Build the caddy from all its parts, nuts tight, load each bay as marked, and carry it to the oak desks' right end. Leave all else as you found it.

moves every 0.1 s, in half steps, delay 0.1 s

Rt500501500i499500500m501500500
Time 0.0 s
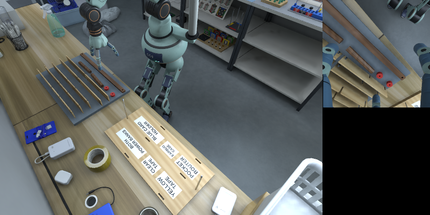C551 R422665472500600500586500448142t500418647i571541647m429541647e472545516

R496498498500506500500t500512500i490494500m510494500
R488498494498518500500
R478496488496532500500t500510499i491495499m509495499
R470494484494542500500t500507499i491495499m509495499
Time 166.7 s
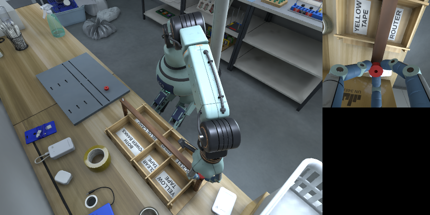C551 R537659307501600500600499509020t500482646i516508646m484509646e524580391

R498502500500612500500
R498500500502612500500
R498500500502612500500
R498502500500612500500
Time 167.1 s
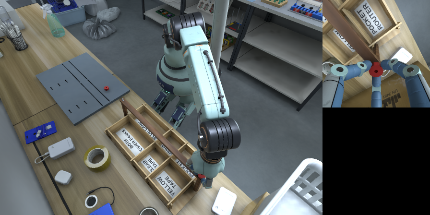C551 R537659307501600500580500440020t500482646i516508646m485510646e524580391

R498500500500612500500
R498500500502610500500
R498502500502612500500i485490492m513487492
R498500502500612500500
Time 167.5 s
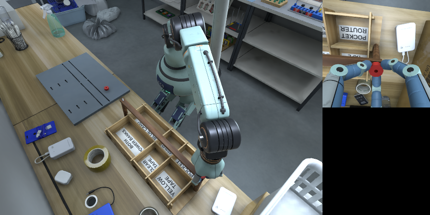C551 R537659306501600500510500401020t500482646i516508646m485509646e524580391

R498500502500612500500
R500500502502612500500
R500500502502612500500
R500500502500612500500
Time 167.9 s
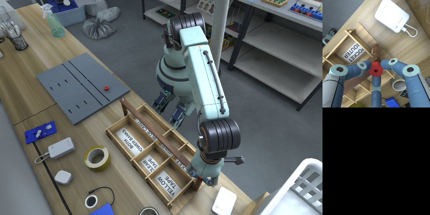C551 R537659306501600500433501426020t500482646i517508646m485509646e524580391

R500500502500612500500
R500500500502612500500
R500500500502612500500
R500500500500612500500
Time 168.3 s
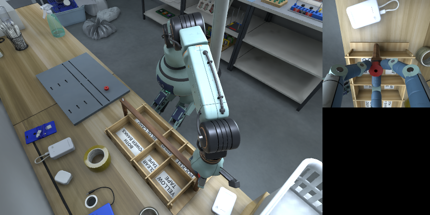C551 R537659307501600501400501510020t500482646i516508646m485509646e524580391

R500500500500614502500
R500500500500612500500
R500500500500612500500
R500500500500606500500
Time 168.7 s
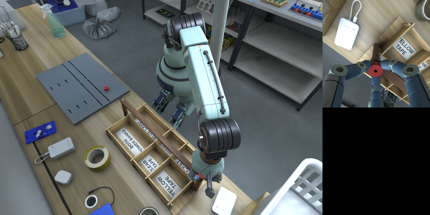C551 R537659307501600500433501574020t500481646i516508646m484509646e524580391

R500500500502566500500
R500500500500524500500
hold
hold
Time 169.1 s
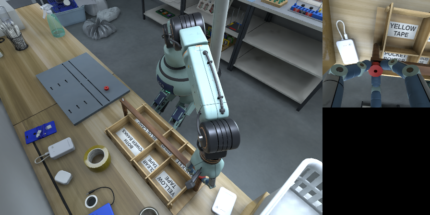C551 R537659307501600500467500594020t500481646i516508646m484508646e524579392

R500500498500492500500t500511495i489494494m510491494
R500500496500480500500t500504498i496498498m503497498
R500500498500448500500t500499500i501500500m499500500
R502500498500416500500t500496500i503500500m498501500
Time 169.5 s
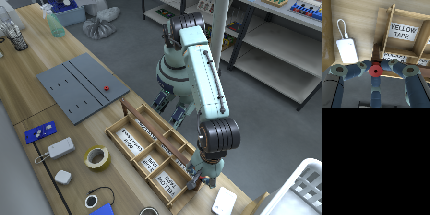C551 R537659306501600500456500590022t500481646i516510647m482509647e524580391

R502500500500398500500t500494500i505501500m497503500
R500502500500396500500t500494500i506503499m496504499
R498500500500396500500t500497501i504503500m497503500
R500500500500396500500
